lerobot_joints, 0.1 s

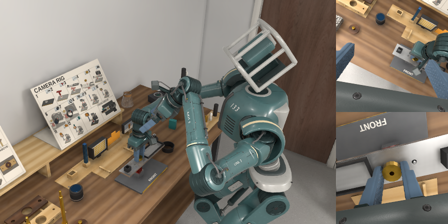R joints 71 4 -71 74 -114 99 -84, 494 28 116, 2 1 -100, 53 85 2, 27. L joints 96 51 -50 120 83 -102 -130, 445 193 426, 62 -16 -77, -25 -97 1, 110. Torso joints 337. Base. Camera 385 1238 1120, 0 -85 -53, -100 -3 5
{"right_j1.pos": 71.1, "right_j2.pos": 4.4, "right_j3.pos": -71.2, "right_j4.pos": 74.1, "right_j5.pos": -113.7, "right_j6.pos": 99.4, "right_j7.pos": -83.8, "right_grip.pos": 24, "left_j1.pos": 95.6, "left_j2.pos": 51.0, "left_j3.pos": -50.1, "left_j4.pos": 119.7, "left_j5.pos": 82.6, "left_j6.pos": -102.3, "left_j7.pos": -130.3, "left_grip.pos": 100, "t1.pos": 336.5, "forward.pos": 0.0, "left.pos": 0.0, "turn_left.pos": 0.0}

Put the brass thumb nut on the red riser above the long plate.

{"right_j1.pos": 69.2, "right_j2.pos": 3.7, "right_j3.pos": -68.1, "right_j4.pos": 74.1, "right_j5.pos": -116.8, "right_j6.pos": 101.2, "right_j7.pos": -59.6, "right_grip.pos": 9, "left_j1.pos": 95.7, "left_j2.pos": 51.0, "left_j3.pos": -50.1, "left_j4.pos": 119.5, "left_j5.pos": 82.7, "left_j6.pos": -102.4, "left_j7.pos": -130.4, "left_grip.pos": 100, "t1.pos": 335.8, "forward.pos": -0.1, "left.pos": 0.3, "turn_left.pos": 0.0}
